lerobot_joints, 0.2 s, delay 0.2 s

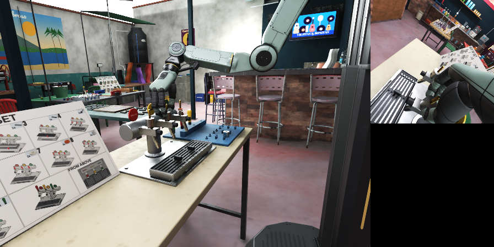R joints -6 19 84 34 -88 -65, 600 174 977, 0 0 -100, 27 96 0, 22, tips 19 34 149, 32 76 150, 8 74 150, -14 52 67. Torso joints 824. Base. Camera 260 948 1149, 31 -92 -25, -95 -31 -4
{"j1.pos": -5.9, "j2.pos": 19.0, "j3.pos": 84.1, "j4.pos": 33.8, "j5.pos": -88.1, "j6.pos": -65.1, "grip.pos": 19, "thumb_x.pos": 19.4, "thumb_y.pos": 33.8, "thumb_z.pos": 148.8, "index_x.pos": 31.5, "index_y.pos": 75.7, "index_z.pos": 149.9, "middle_x.pos": 8.2, "middle_y.pos": 73.7, "middle_z.pos": 149.6, "ring_x.pos": -13.6, "ring_y.pos": 52.0, "ring_z.pos": 67.1, "t1.pos": 824.5, "forward.pos": 0.0, "left.pos": 0.0, "turn_left.pos": 0.0}

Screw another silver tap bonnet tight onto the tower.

{"j1.pos": -6.3, "j2.pos": 17.4, "j3.pos": 86.7, "j4.pos": 32.4, "j5.pos": -86.1, "j6.pos": -60.8, "grip.pos": 6, "thumb_x.pos": 22.8, "thumb_y.pos": 62.6, "thumb_z.pos": 138.8, "index_x.pos": 28.8, "index_y.pos": 61.2, "index_z.pos": 144.9, "middle_x.pos": 7.6, "middle_y.pos": 61.7, "middle_z.pos": 144.3, "ring_x.pos": -13.5, "ring_y.pos": 52.2, "ring_z.pos": 66.9, "t1.pos": 824.5, "forward.pos": 0.1, "left.pos": 0.0, "turn_left.pos": 0.0}
